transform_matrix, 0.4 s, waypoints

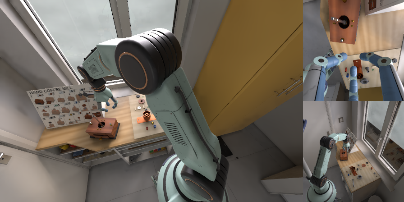R 493 218 236, -1 1 -100, 58 -82 -1, 34, tips 0 -25 146, 21 13 147, -21 12 147. Base. Camera 37 172 733, 57 -31 -76, -48 -88 0
matrix: 0.818 0.575 -0.007 0.493 0.575 -0.818 0.008 0.218 -0.001 -0.011 -1.000 0.236; gripper: 0.034; thumb: 0.000 -0.025 0.146; index: 0.021 0.013 0.147; middle: -0.021 0.012 0.147
base: 0.000 0.000 0.000

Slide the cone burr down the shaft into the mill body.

matrix: 0.885 0.466 -0.007 0.493 0.466 -0.885 0.003 0.077 -0.004 -0.006 -1.000 0.175; middle: -0.021 0.012 0.146
